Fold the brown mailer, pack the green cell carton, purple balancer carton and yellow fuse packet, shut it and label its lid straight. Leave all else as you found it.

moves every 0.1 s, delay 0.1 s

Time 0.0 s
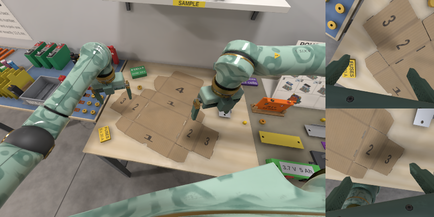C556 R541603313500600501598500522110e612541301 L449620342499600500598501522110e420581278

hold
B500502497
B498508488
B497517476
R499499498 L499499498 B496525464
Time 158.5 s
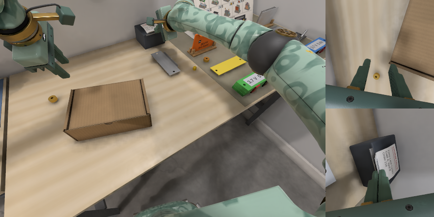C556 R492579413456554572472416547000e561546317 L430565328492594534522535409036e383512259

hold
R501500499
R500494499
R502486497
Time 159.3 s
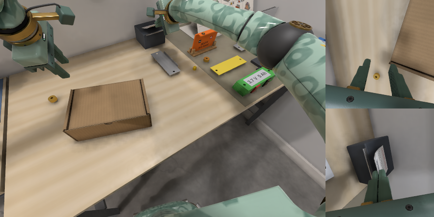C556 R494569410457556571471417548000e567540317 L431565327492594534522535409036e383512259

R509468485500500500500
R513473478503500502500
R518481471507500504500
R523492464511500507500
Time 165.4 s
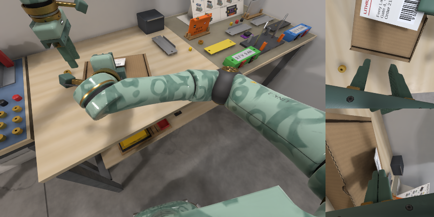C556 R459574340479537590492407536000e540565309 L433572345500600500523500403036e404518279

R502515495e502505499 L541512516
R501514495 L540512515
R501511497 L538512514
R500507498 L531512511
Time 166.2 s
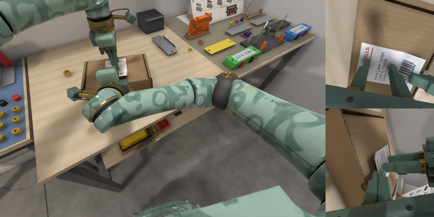C556 R459580338479537591492407536000e540567308 L457583354500600500524500403036e425524289

hold
L501506499
hold
R500500500500500500500
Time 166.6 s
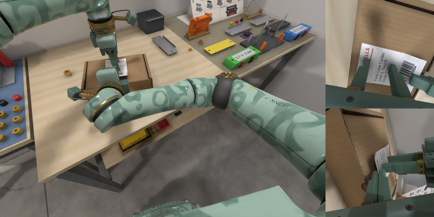C556 R459580338479537591492407536000e540568309 L457583354500600501524501403036e425524289

hold
hold
hold
R500500500500500500500
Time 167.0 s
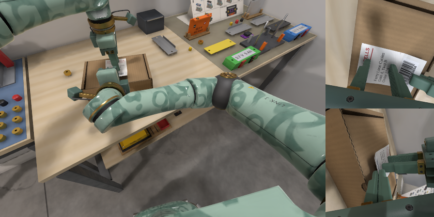C556 R459580338479537591493407536000e540568309 L457583354500600501524501403036e425524289

hold
hold
hold
R500500500500500500510
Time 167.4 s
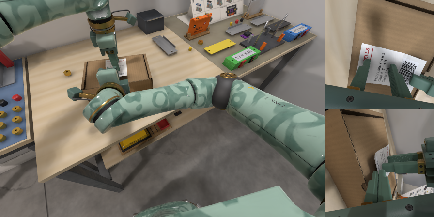C556 R459580338479536591493407536000e541568309 L457583354500600501524501403036e425524289

hold
hold
hold
hold
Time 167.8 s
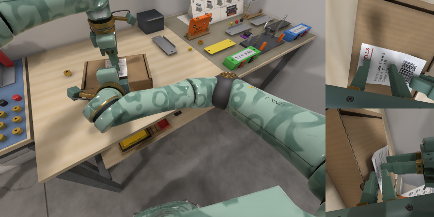C556 R459580339479535591493406535009e540568309 L457583354500600501524501403036e425524289

R501500495498500499500
R503496488498499498500
R504493482 L501506499499501500503
R504491483
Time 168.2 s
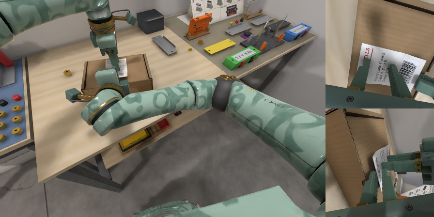C556 R460578334479537590491407536010e540570308 L457583354500600501523501403038e425524289

R503494488
hold
R500500500
hold
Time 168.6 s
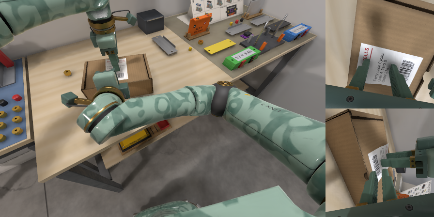C556 R461576331479537590491407536010e539572306 L457583354499600501523501403038e425524289

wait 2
R501500500
R501500500500500500508
R512495503 L501501497
R530488508499500500510e526499508 L503493492
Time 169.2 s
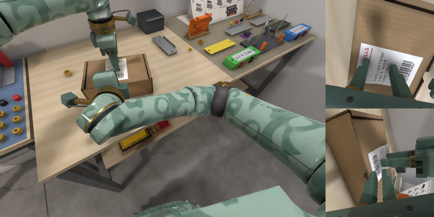C556 R462576331479537590491407536018e541573306 L457583354500600501523501403039e425524289

R542483511496500500500e536497509 L505491484
R544482511492500498508e536498506 L505494477
R540486511488501497500e530499503 L504504480
R535490512485501496507e522499502 L501512491
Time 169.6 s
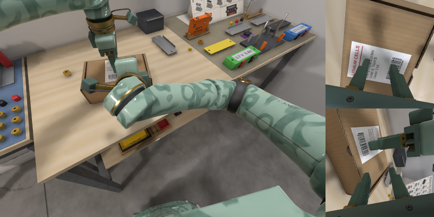C556 R479570335479545587490411544036e556572309 L459581347500600501523501403038e419521286

R532492512483500496500e518495503 L500512498
R531492511483500496508e522480509 L500506499
R530492511484501496500e530464514
R530492512483501496508e534456513
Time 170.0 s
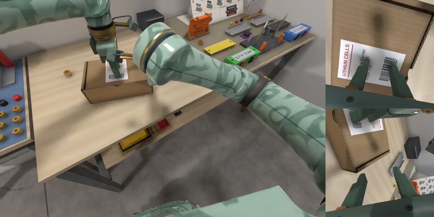C556 R493566340483566573485425564051e566564313 L459583346500600501523501403038e418521287

R531491511482501496500e532460508
R531490510483500496507
R530491510483500496500
R530491510483500496500
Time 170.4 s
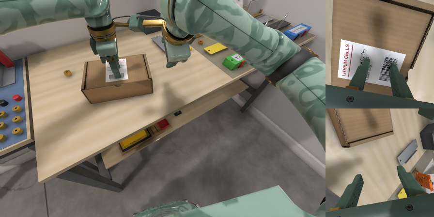C556 R506562345488583554481445581066e578550315 L459583346500600502523502403038e418522287

R522492507487500498500
R510496503
hold
hold
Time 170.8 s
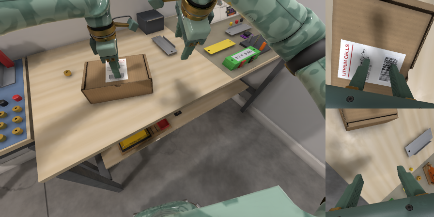C556 R514560347490591541480458588066e582545314 L459583346500600502523502403038e418521287

hold
hold
R499501500500500499500
R499502501
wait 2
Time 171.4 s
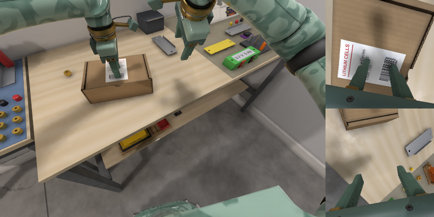C556 R514560347491591541480458588066e582545314 L459583346500600502523502403038e418522286

L500504499
L500490499
L496476497498500500504
L483469491
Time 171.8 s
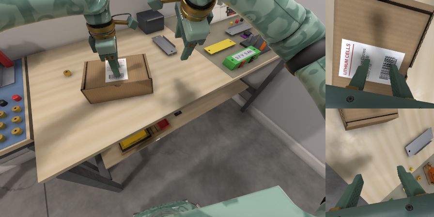C556 R514560347490591541480458588066e582545314 L458579345500600500523500403043e418519285

L468473484500500500506
L457480481
R499500500 L452485479499500500505
L451486477
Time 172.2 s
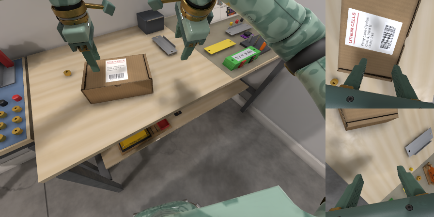C556 R514560347490591541480458588066e582545314 L442569338500600500523500403054e403514277

L451486477500500500506e464492471
L451487477
L451487478499500500506
L451487478
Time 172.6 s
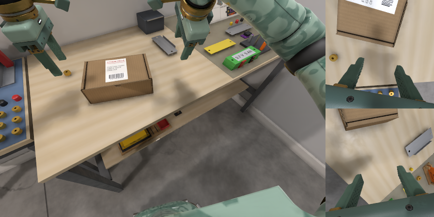C556 R514560347490591541480458588066e582545314 L421564328501600500523500403066e387511264

L454487479
L471492486
hold
hold
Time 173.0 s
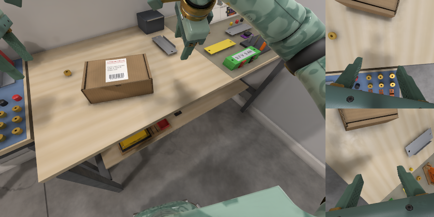C556 R514560347490591541480458588066e582545314 L408560322501600500523500403066e381512256

hold
hold
hold
hold
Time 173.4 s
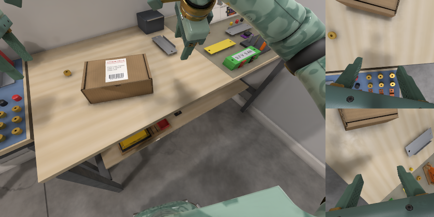C556 R514560347491591541480458588066e582545314 L408560322500600500523500403066e381512256

hold
hold
hold
hold
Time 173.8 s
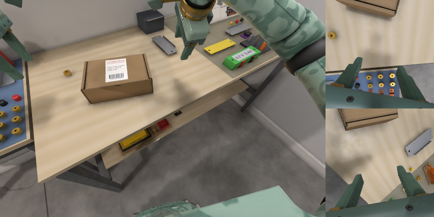C556 R514560347490591541480458588066e582545314 L408560322500600500523500403066e381512256

hold
hold
